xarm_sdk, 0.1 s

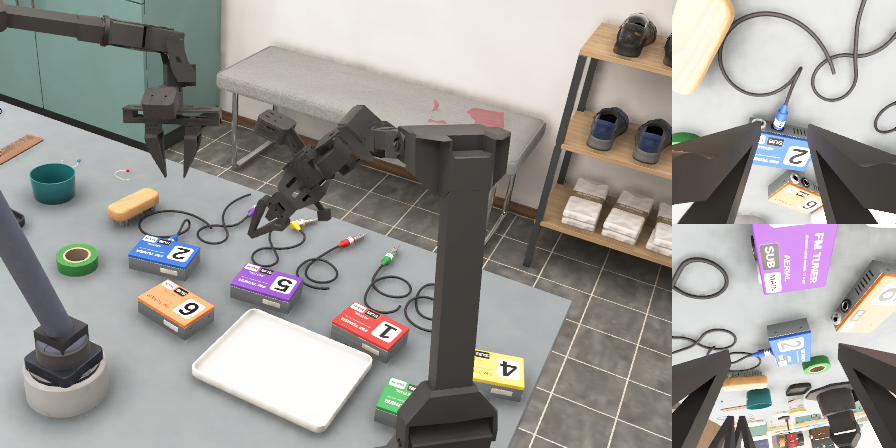R 328 -81 114, -19 60 -78, -98 -15 12, 66. L 378 115 113, -22 -18 -96, 44 -90 7, 29. Camera -539 -584 748, 77 34 -53, 45 -89 9
right.set_servo_cartesian([328.3, -81.2, 113.9, 171.1, 37.8, -86.9])
right.set_gripper_position(850)
left.set_servo_cartesian([377.8, 114.9, 112.7, 176.1, 15.9, 25.0])
left.set_gripper_position(368)

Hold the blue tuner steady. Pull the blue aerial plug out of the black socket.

right.set_servo_cartesian([321.5, -52.9, 95.8, 175.6, 41.2, -79.1])
left.set_servo_cartesian([376.2, 106.1, 99.4, 172.3, 15.9, 14.0])
